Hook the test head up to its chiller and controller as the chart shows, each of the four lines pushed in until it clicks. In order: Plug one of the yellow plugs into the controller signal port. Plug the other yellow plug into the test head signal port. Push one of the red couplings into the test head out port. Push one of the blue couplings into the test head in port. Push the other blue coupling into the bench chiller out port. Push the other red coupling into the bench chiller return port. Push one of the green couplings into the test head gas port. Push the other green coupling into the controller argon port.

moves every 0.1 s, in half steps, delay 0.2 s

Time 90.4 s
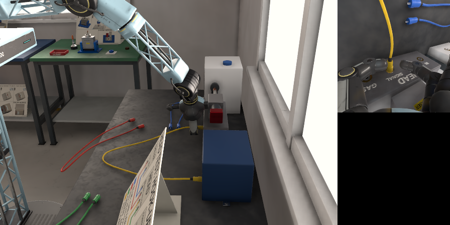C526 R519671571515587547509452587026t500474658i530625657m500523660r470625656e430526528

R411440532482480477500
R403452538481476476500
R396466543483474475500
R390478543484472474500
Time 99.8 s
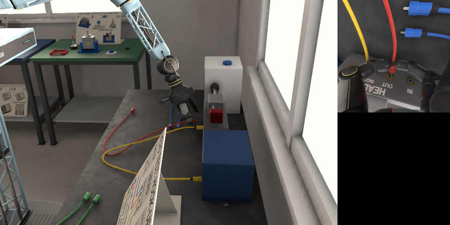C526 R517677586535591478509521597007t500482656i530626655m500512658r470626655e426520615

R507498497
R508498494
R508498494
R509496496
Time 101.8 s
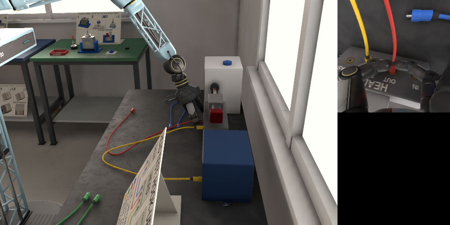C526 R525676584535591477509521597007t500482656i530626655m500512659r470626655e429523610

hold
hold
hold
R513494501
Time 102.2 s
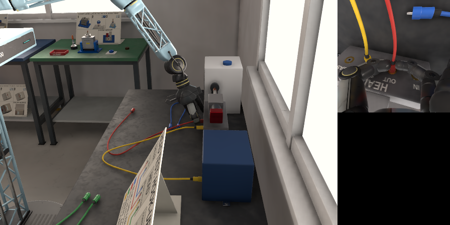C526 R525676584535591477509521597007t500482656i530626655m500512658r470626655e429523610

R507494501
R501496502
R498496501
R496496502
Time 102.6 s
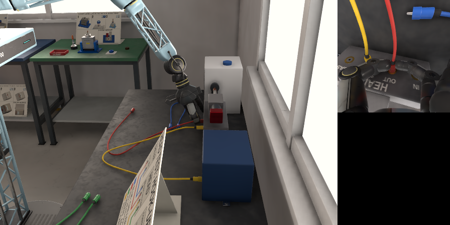C526 R525676584535591477509521597007t500482656i530626655m500512659r470626655e429523610

R496496502
hold
hold
Rt500510495m500484492
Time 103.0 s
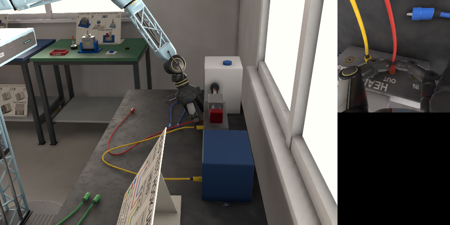C526 R525676584535591478509521597007t500482656i530626655m500512659r470626655e429522611

Rt500500499m500499500
Rt500499500m500499500
Rm500500499
Rt500500499m500500499
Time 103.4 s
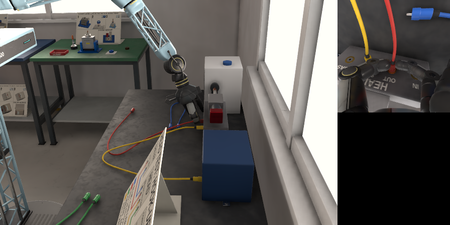C526 R524676584535591478509521597009t500480657i530626655m500513660r470626655e429522610

Rt500499499m500501499
Rt500496499m500505499
Rt500494500i500499501m500508499r500500501
Rm500507501r500499501
Rt500498501i500499501m500504501
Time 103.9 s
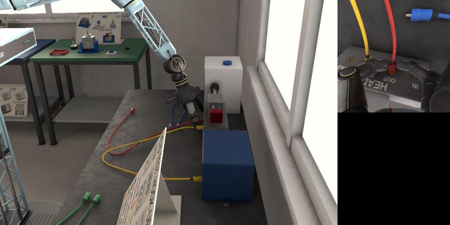C526 R524676585535591478509521597015t500478656i530626655m500516659r470626655e428522611

Rt500501501
hold
hold
R496488502t500497500m500504500
R494474502t500493500m500507500r500500501
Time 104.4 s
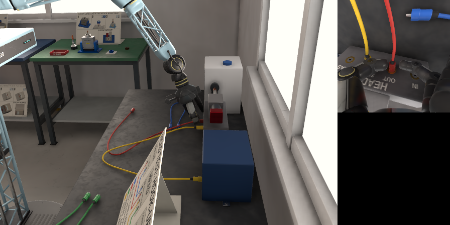C526 R524676585535591478509521597023t500475657i530625657m500522660r470625656e428522611

R490456507t500490501m500510500
R482442510503502501500t500489502m500511502
R464434522505508502500t500488507m500512507r500499501
R448432531510514502500t500489511m500512512
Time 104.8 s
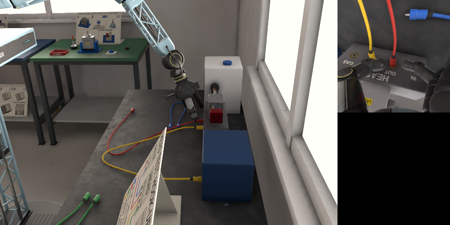C526 R523669586536591478509520597037t500469658i530625657m500529660r470625656e427517611

R438444538517522504500t500489515m500510514
R438458533521532504500t500491512m500508511
R444476522523544503500
R449486518523554503500
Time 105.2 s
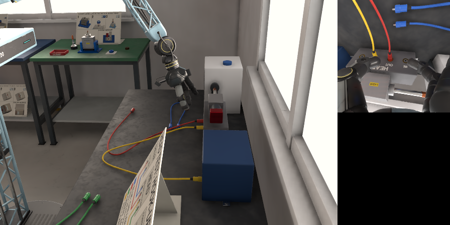C526 R511656592532593482521511597066t500455671i530625657m500544674r470625657e421501612

R454498514520560502500e484488522
R457506507515562500500e484500538
R459516505511564500500t500500499e484516553
R462518503506566499500
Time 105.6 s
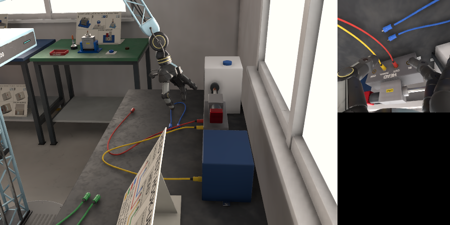C526 R501654596526595485557497582073t500450676i530625657m500547678r470625657e417493614

R464524507500564500500
R466530508496562500500
R469538509491558500500
R472546506488552498500t500500501
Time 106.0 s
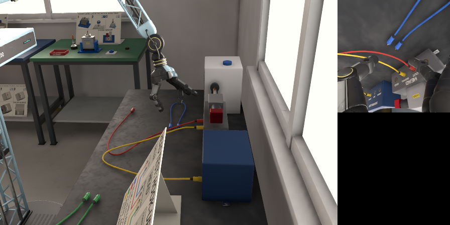C526 R493659597518596478588494546073t500451675i530625657m500547678r470625657e413498627

R478550505488542498500
R482552503488534498500
R489544500493520499500
R494532501496508500500
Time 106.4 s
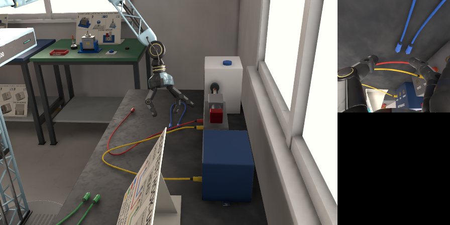C526 R487668598509594466599494512073t500450676i530625657m500547678r470625657e408515644

R497516499
hold
hold
hold
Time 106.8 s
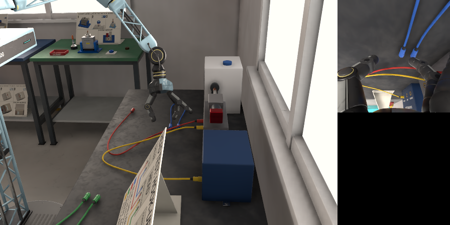C526 R486674598507593463600494505073t500450676i530625657m500547678r470625657e406525649

R504514498503496501500
R506528498506492499500
R507538497504494500500
R510534498e512530493
R522522501e510530493
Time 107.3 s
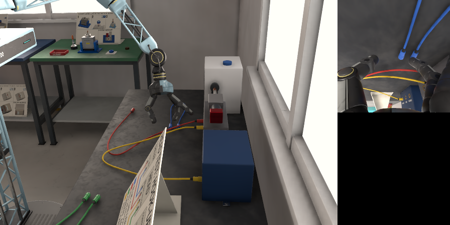C526 R487677598508593465599495508073t500451676i530625657m500547678r470625657e408525647

R538506501e512522488
R540502498e513520486
R533500497e510516489
R510500498e502506499
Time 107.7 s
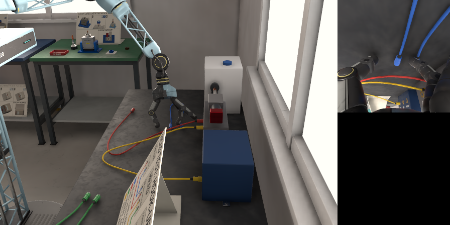C526 R491681598508594465599495509073t500450676i530625657m500547678r470625657e411531645

R493500499
R487500499t500500499
hold
hold
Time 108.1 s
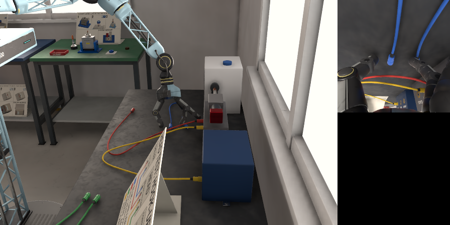C526 R494681597508594466599495509073t500451676i530625657m500547678r470625657e412533644

hold
R500500500
Rt500504496m500497496
R500504500t500506493m500494493
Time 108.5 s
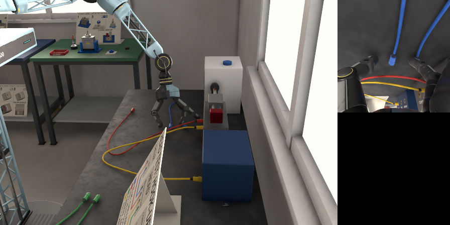C526 R494681597508594466599495509073t500451675i530625657m500547678r470625657e412532644

R500506500t500506493m500495493
R499506498t500505492m500496492
R501504497t500504493m500496493
R500506500t500503494m500496492
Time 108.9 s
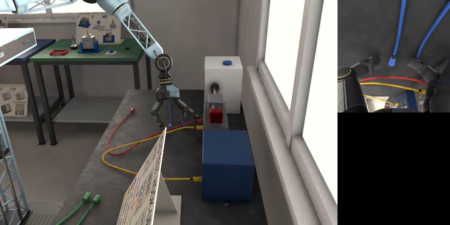C526 R494682598508594466599495509062t500456670i530625657m500541672r470625657e412533644

R500508500t500502496m500495493
R500508500t500501497m500496495
R502508499t500501497m500495498
R500508500t500502497
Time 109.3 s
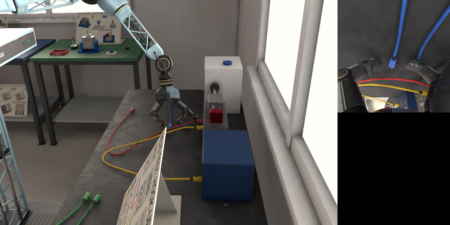C526 R494684597508594466599495509051t500461662i530625657m500536662r470625657e412534644

R500510500t500503498m500495500
R500510500t500504499m500495500
R500510500t500504500m500495500
R500510500m500495500
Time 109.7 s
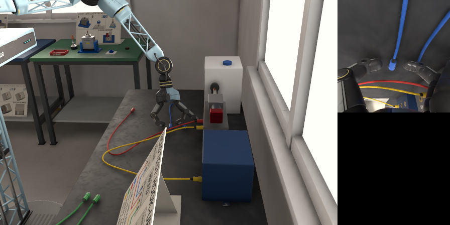C526 R494685597508594466599495509044t500463658i530625657m500531660r470625657e412536644

R500510500t500504501m500495500
Rt500505501m500495500
Rm500495500
Rt500504501m500495500
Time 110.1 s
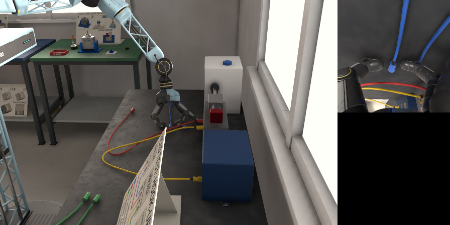C526 R494687597508594466599495509034t500467657i530625657m500525660r470625657e413537644

Rt500504501m500495500
Rm500495500
Rt500504501m500495500
Rt500504501m500495500
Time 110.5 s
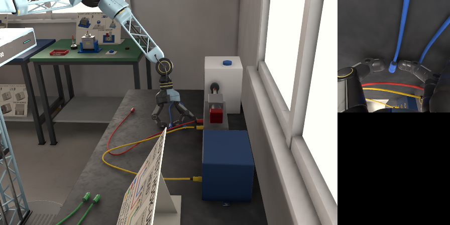C526 R494687597507594466599495509024t500471657i530625657m500519660r470625657e413537643

Rt500504501m500495500
Rt500504501m500495500
Rt500504501m500495500
Rt500501501m500499500
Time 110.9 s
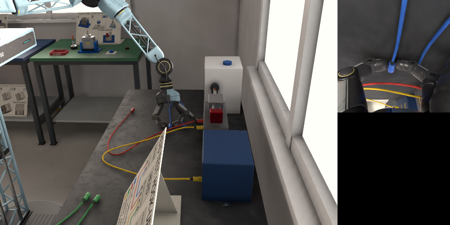C526 R494687598508594466599495509015t500475656i530625657m500513660r470625657e413537643

Rt500506498i500498502m500489493r500498502
Rt500513494i500494505m500478485r500495505
Rt500519490i500492507m500470477r500491507
Ri500492507m500472479r500491507
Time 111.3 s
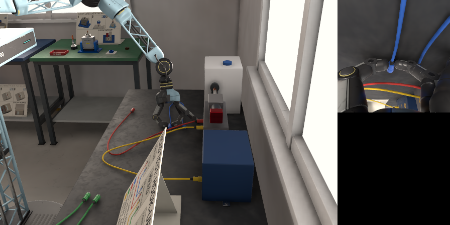C526 R494687598508594466599495509010t500477656i530625657m500511660r470624657e413537643

Rt500520490m500471479r500492506
Ri500502498r500503497
Ri500505495r500512490
Ri500508493
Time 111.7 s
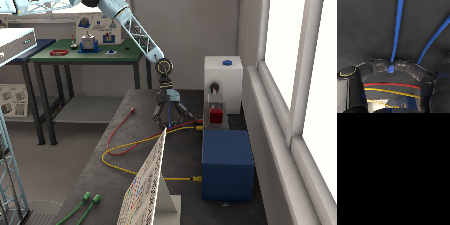C526 R494687598509594466599494509007t500478656i530622660m500509659r470615665e413537644

Ri500509491
Ri500507493
Ri500500501
Ri500496504
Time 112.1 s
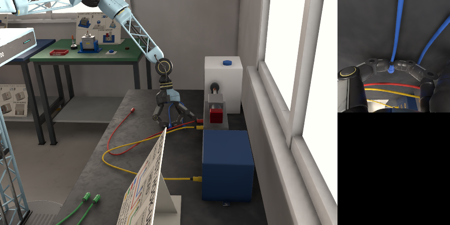C526 R494687598508594466599495509007t500479656i530627654m500509659r470626656e413537644

hold
hold
hold
R501494506497506499500
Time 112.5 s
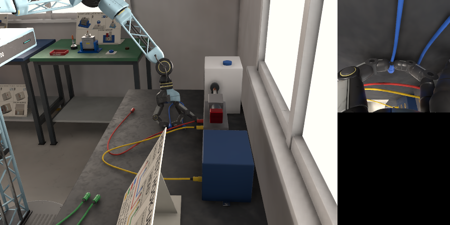C526 R494687598508594466599495509007t500479656i530626656m500509659r470626655e413537643

R502480514496510500500
R504464533496506500500
R504458550496500500500
R505464563497494499500
